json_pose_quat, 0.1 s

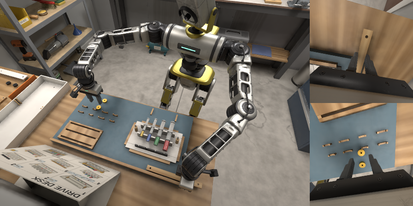R 486 -350 92, 0 0 -100, 19 -98 0, 44. L 602 228 34, 0 0 -100, 98 19 0, 21. Base. Camera 804 201 771, -53 -31 -79, -49 87 -1
{"right": {"position": [0.486, -0.350, 0.092], "rotation": [0.000, 0.995, 0.096, 0.001], "gripper": 0.044}, "left": {"position": [0.602, 0.228, 0.034], "rotation": [0.001, 0.638, 0.770, 0.000], "gripper": 0.021}, "base": [0.000, 0.000, 0.000]}

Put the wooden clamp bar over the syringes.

{"left": {"position": [0.603, 0.227, 0.059], "rotation": [0.001, 0.642, 0.767, 0.000], "gripper": 0.000}}
